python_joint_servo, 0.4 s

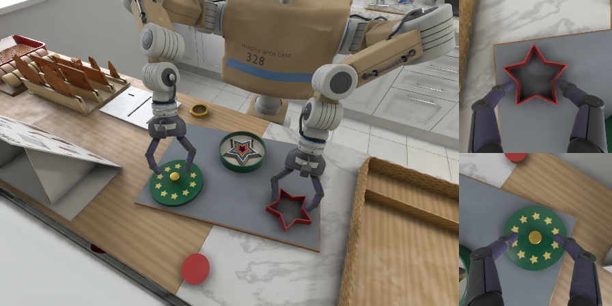R joints 123 17 -126 79 -46 13 -134, 591 -166 937, 45 18 -88, 38 -93 0, 61, tips 0 -39 146, 0 38 147. L joints 121 12 -125 87 -54 1 -106, 562 160 899, 48 -2 -88, -3 -100 0, 74, tips 0 46 146, 0 -45 147. Torso joints 404. Base. Camera 877 85 1427, -61 -19 -77, -31 95 1
right.servo_j([2.141, 0.290, -2.199, 1.373, -0.801, 0.231, -2.335])
right.gripper.move(0.061)
right.move_thumb(0.000, -0.039, 0.146)
right.move_index(0.000, 0.038, 0.147)
left.servo_j([2.104, 0.202, -2.176, 1.516, -0.944, 0.013, -1.844])
left.gripper.move(0.074)
left.move_thumb(0.000, 0.046, 0.146)
left.move_index(0.000, -0.045, 0.147)
torso.move(0.404)
base.move(0.000, 0.000, 0.000)

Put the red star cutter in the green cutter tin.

right.servo_j([2.139, 0.290, -2.200, 1.372, -0.800, 0.227, -2.333])
left.servo_j([2.103, 0.201, -2.176, 1.515, -0.944, 0.013, -1.845])
left.gripper.move(0.058)
left.move_thumb(0.000, 0.037, 0.146)
left.move_index(0.000, -0.037, 0.147)
